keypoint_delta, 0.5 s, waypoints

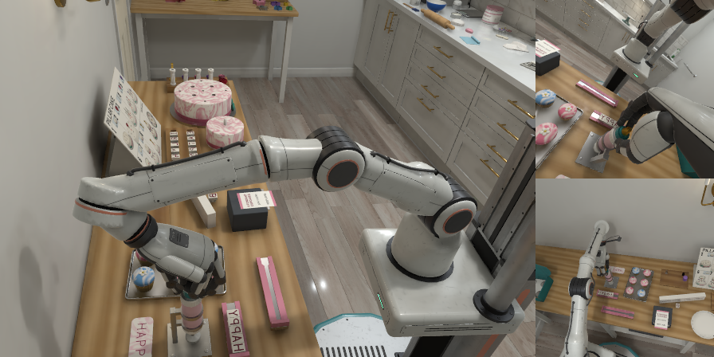R -107 735 575, -1 100 1, 99 1 11, 27, tips 21 44 176, 34 91 178, 8 93 178, -15 61 80, -31 59 72. Base. Camera 1734, 5 60 80, 100 -8 0

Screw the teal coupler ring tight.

R501501498504500458495500542t501490500i500506500m501507500r500497509l501497507 B500500500
